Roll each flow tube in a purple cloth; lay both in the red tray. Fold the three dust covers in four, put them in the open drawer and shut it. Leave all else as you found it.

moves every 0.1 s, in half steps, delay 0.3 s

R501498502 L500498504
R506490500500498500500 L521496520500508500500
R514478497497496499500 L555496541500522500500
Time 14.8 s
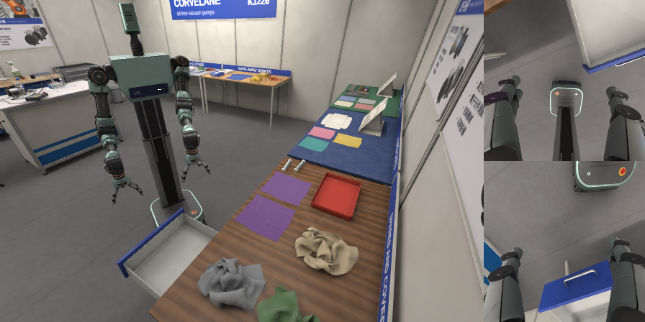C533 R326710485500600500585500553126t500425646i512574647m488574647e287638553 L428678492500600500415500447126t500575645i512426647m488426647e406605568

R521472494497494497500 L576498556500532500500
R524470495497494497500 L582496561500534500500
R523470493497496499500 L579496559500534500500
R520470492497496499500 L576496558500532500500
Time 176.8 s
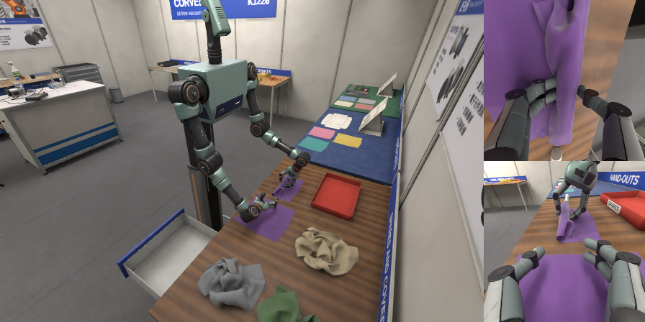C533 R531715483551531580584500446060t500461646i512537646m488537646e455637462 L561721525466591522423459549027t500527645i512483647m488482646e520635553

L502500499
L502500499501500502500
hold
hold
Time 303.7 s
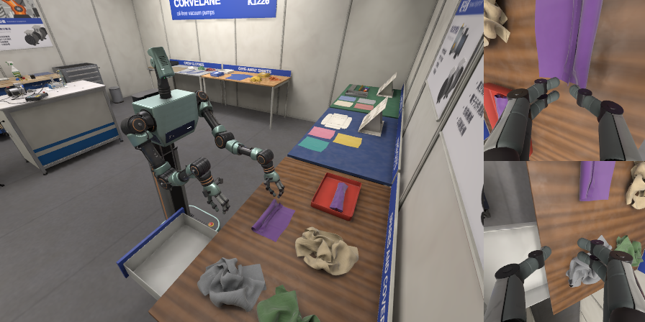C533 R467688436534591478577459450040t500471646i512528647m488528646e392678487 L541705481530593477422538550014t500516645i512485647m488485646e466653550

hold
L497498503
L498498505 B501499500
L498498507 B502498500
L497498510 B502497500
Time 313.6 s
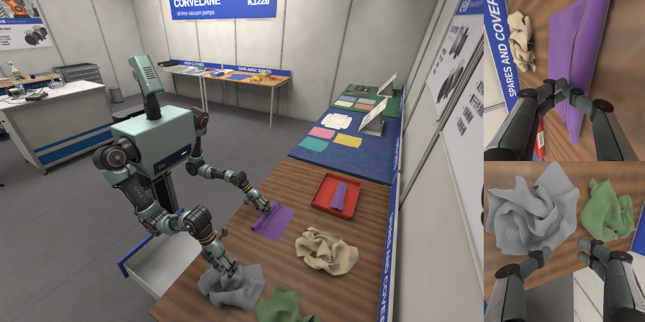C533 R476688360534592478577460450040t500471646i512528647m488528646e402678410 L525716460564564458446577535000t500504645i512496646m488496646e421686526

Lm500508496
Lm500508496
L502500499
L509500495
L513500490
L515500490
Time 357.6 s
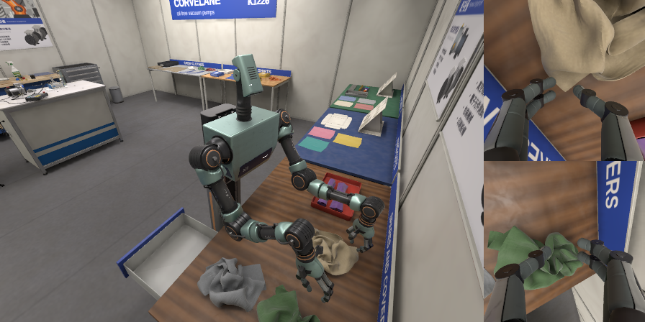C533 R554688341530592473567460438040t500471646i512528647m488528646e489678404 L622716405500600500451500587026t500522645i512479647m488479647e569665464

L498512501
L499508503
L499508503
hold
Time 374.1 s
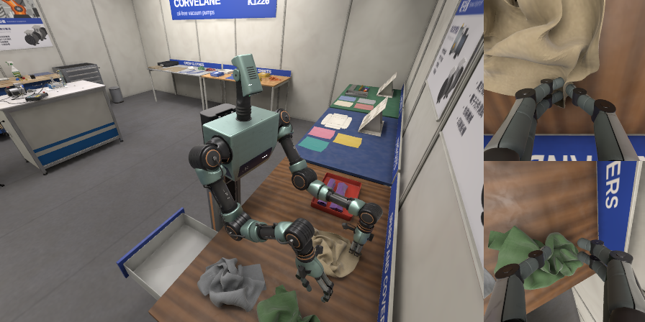C533 R553688342530591473567460438040t500471646i512528647m488528646e489678404 L621723402498600497562503578001t500511647i512493648m488492647e570665464

Lt500481491i500515493m500512493
Lt500473485i500522489m500519489
Lt500471484i500524488m500520489
hold
L499502503
R496500501505502496500 L499496503t500471483
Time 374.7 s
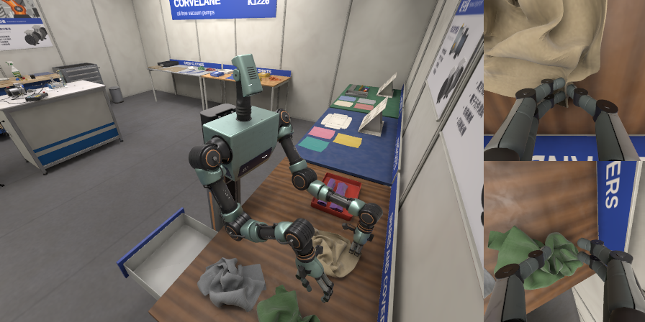C533 R553688342530591473567460438040t500471646i512528647m488528646e489678404 L621723402498600497562503578000t500511646i512494647m488495647e570665464

R493500503508504493500 L499490503
R488498502508506493500 L499484503
R486498503508506493500 L497482503
R489500504510504492500 L496480501
R491500504510504492500 L498480501
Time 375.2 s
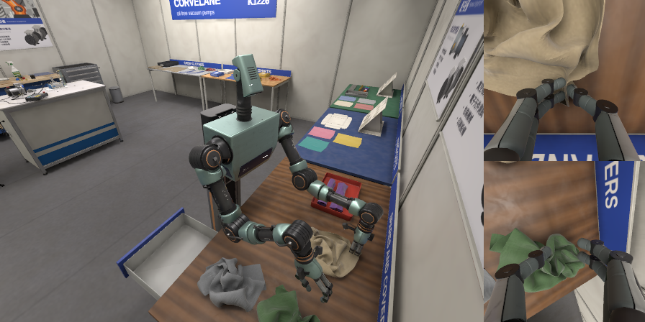C533 R553688342532591476565460435040t500471646i512528647m488528646e486679402 L621722402498600497562503578000t500511646i512494647m488495647e570665464

R490500502510506492500 L500480500
R490500502508506493500 L501480502497500499500
R490500502508504493500 L500472506493502494500
R491500504508504493500 L499462513490504491500
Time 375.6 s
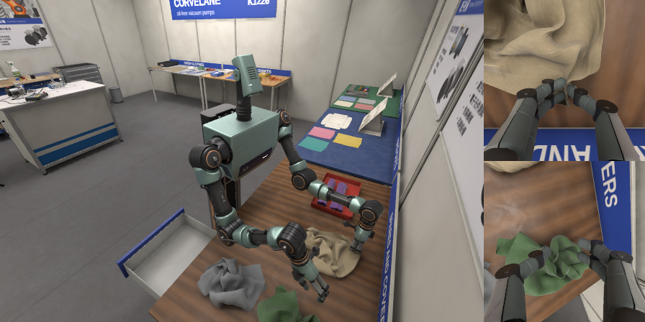C533 R551688342537591481560461430040t500471646i512528647m488528646e481679398 L621718402498600497562503578000t500511646i512494647m488495647e569665464

R489500504510504492500 L498458516487504488500
R491500504510504492500 L498460516489504487500
R490500502508506493500 L497458514489504487500
R490500502508506493500 L498458511487504488500
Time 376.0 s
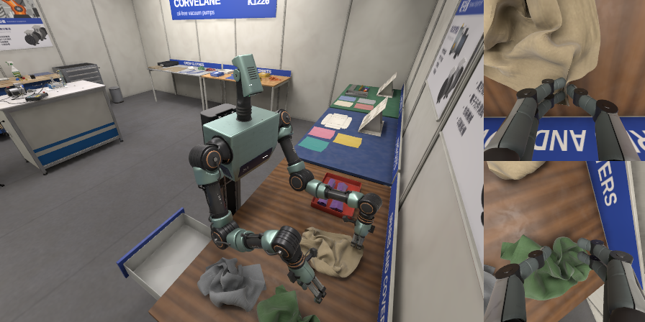C533 R549689342541590485555462425040t500471646i512528647m488528646e475680395 L621711403503600491564505577000t500511646i512494647m488495647e567667465

R490500502510504492500 L499460513487502488500
R491500504510504492500 L499460513489502487500
R491500504508506493500 L499460513489504487500
R491500504508506493500 L497458514487504488500
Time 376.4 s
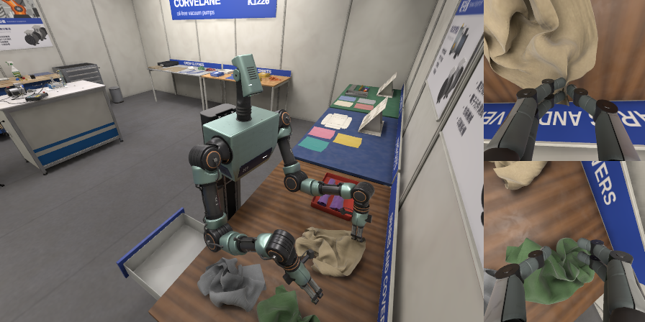C533 R547689343546588490549465421040t500471646i512528647m488528646e468680392 L621702406512597481567506574000t500511646i512494647m488495647e561672469

R491500504508504493500 L494458511482504492500
R489500504510504492500 L490454506477502496500
R488498502510506492500 L487456505478502498500
R490500502508506493500 L486454503477502496500
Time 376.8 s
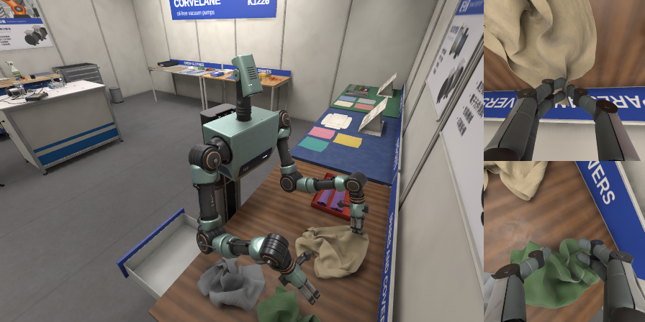C533 R545689343551586493544468416040t500471646i512528647m488528646e462679389 L621693408520594471569507572000t500511646i512494647m488495647e557675472

R491500504508504493500 L487456505475502497500
R491500504510504492500 L487454505475502497500
R491500504510504492500 L487456505478502498500
R491500504508506493500 L487454505476502499500
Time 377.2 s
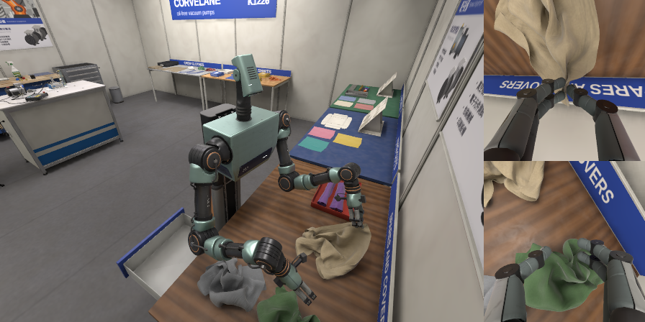C533 R543690343555583497539471413040t500471646i512528647m488528646e454678386 L618683408522586455570518569000t500511646i512494647m488495647e555678476

R491500504507506491500 L487456505475502497500
R491500504507504491500 L487456505475502497500
R490498502508504493500 L487456505478502498500
R491500504510506492500 L487456505478504498500
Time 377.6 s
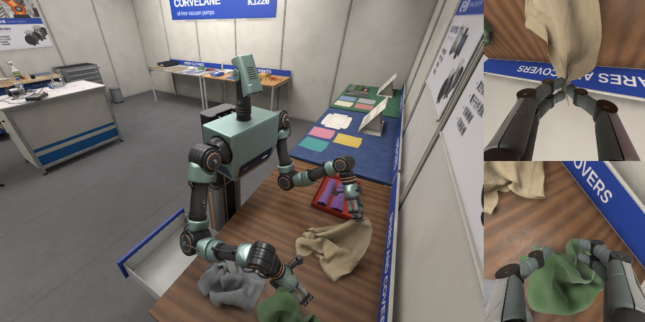C533 R541690344560580500534475409040t500471646i512528647m488528646e447676385 L616673409523576440572528564000t500511646i512494647m488495647e556680482

R491500504510504492500 L486456503475504497500
R489500504508504493500 L486456503475502497500
R489500504508506493500 L481456501477506501500
R491500504510506492500 L474458495475510503500
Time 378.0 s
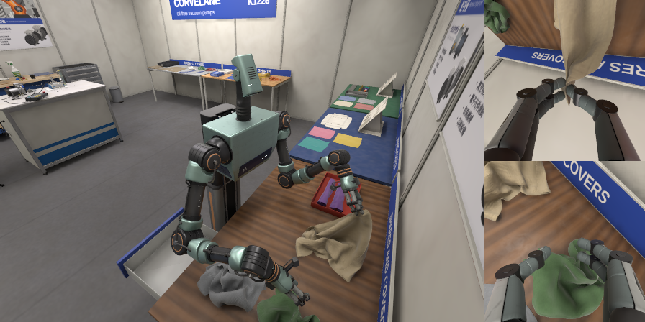C533 R539690344565576503529479407040t500471646i512528647m488528646e440673383 L613664409523564427574537556000t500511646i512494648m488495647e557682488

R490500502508504493500 L474458493475510503500t500472484
R490500502508504493500 L474460493475510503500
R491500504508506493500 L474460493475512503500
R491500504510506492500 L474458495475512503500
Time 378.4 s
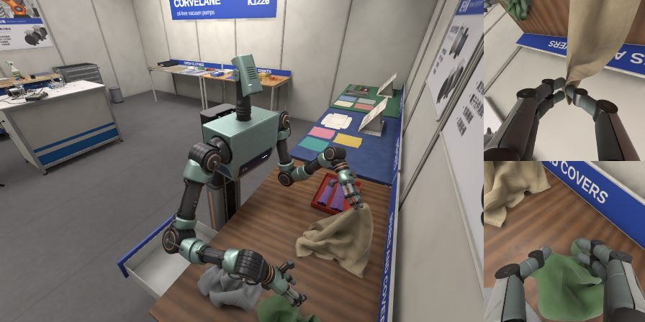C533 R538691345569572506524484404040t500471646i512528647m488528646e433670382 L608654408519549415576547545000t500511646i512494648m488494647e558683495

R491500504510504492500 L474458495475510503500
R491500504508504493500 L474458493476510505500i500522488
R491500504508504493500 L474460493478512504500
R491502504508506493500 L474460493477512502500m500521488
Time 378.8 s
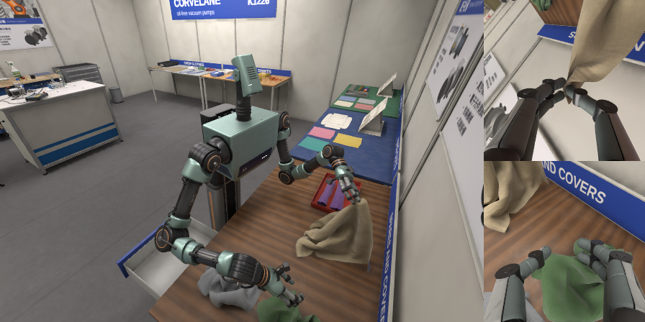C533 R536691345574567508520489403040t500471646i512528647m488528646e427667381 L602645406511534406578556529000t500510646i512495647m488494647e560683499

R491502504508506493500 L474460493475510503500
R489500504510504492500 L474458493475510503500
R489500504510504492500 L474458493475510503500
R491500504508504493500 L476462492477510502500
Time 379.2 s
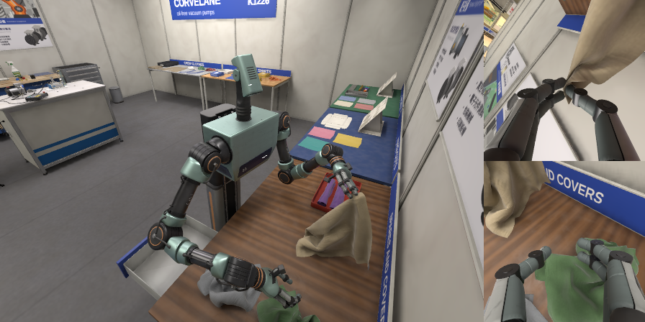C533 R534692345578563509516494401040t500471646i512528647m488528646e421664381 L597636404502517402578562513000t500510646i512495647m488494647e559684501

L486478497
L496492501496502501500
hold
hold
